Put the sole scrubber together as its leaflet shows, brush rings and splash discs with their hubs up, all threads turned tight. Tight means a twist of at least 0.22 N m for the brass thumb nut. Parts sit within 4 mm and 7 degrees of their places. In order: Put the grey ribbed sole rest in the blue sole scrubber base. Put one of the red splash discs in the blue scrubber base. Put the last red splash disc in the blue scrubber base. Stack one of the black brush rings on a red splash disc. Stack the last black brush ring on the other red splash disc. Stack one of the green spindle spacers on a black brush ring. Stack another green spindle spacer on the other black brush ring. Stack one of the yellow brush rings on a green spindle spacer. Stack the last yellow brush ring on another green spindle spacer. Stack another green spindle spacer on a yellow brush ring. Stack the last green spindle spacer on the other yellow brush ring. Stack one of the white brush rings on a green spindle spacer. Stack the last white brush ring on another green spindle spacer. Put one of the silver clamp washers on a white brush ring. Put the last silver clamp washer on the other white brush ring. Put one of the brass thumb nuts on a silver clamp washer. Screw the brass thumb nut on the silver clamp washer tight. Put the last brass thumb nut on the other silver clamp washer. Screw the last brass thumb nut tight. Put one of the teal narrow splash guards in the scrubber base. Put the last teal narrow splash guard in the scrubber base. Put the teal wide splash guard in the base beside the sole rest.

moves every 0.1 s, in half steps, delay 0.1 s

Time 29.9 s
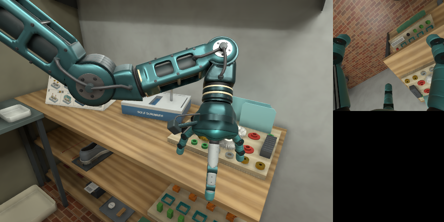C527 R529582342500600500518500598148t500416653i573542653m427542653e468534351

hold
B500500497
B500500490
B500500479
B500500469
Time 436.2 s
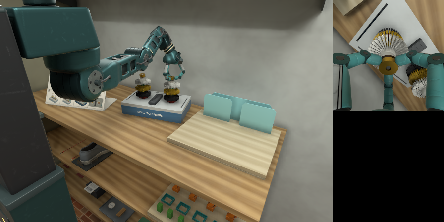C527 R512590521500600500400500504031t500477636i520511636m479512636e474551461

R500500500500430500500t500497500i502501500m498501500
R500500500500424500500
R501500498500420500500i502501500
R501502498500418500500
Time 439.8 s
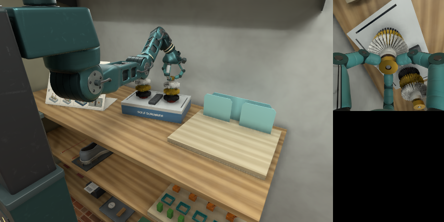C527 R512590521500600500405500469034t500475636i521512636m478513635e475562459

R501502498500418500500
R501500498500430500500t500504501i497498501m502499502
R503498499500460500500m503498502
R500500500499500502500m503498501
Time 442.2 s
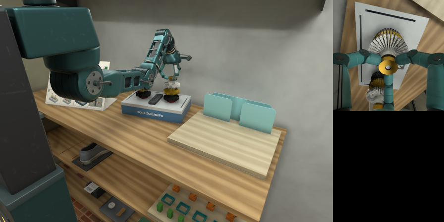C527 R512590521500600500437500422030t500476636i520511636m479512636e479567456

Rt500506498i494496497m506496497
Ri495497498
hold
R500500500500502500500t500505498i496497498m505497497
R500500500500526500500t500504498i496498498m505497498
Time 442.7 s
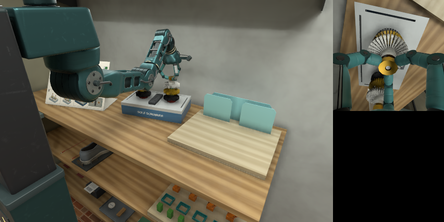C527 R512590521500600500437500422028t500478636i519511635m480512636e479567456

R498500499500558500500i497498498m504497498
R498500499500576500500t500503498m504497498
R500500500500582500500
R500500500500580500500t500504498i496497498m505497497
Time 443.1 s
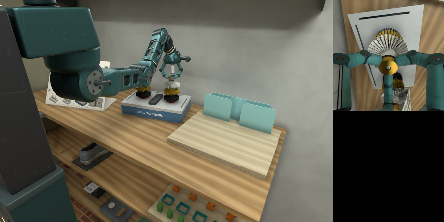C527 R512590521500600500410500457028t500477636i519511635m480512636e476561459

R500500500501578498500m505496497
R500500500501560498500t500502499i498498499m503498499
R500500500498530499500t500499500i499500500m500500501
R500500500500494500500i501501500m499501500
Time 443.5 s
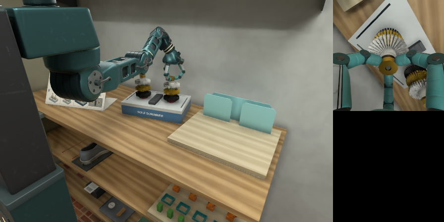C527 R512590521500600500400500505029t500477636i519511635m479512636e474548461

R500500500500458500500t500498500i502501500m498501500
R502500501500436500500t500498499i502501499m498501499
R502500501500424500500t500498500i502501500m498501500
R501500498500420500500i502501500m499500500
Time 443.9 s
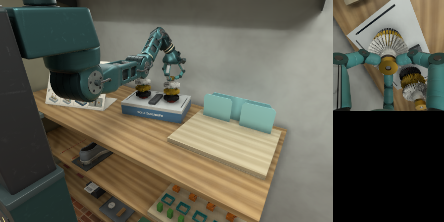C527 R512590521500600500404500472034t500475636i521512636m478513636e475561459

R501500498500418500500t500499500
R500500500499426502500t500504501i498499501m502499501
R502500501499454502500i497498501m504498501
R500500500502490501500t500501500i499499500m502499500
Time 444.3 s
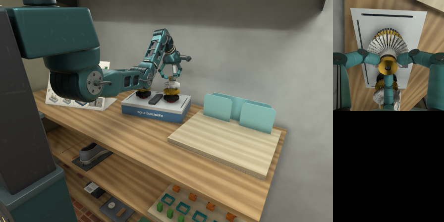C527 R512590521500600499434500425034t500475636i522512636m478513637e479567456

R499502497502534501500t500503498i496498497m505497497
R499502497500568500500t500506495i492495494m509495493
R500500500498582499500t500508496i491495495m509495494
R500498500500582500500
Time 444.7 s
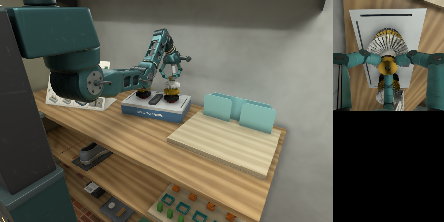C527 R512590521500600500414500449028t500477635i519511634m480511635e476563458

R500496500501578498500i492495496
R500496500501574498500t500506497i493496496
R500498500500548500500t500502499i497498499m503498499
Rt500499500i501500500m499500500
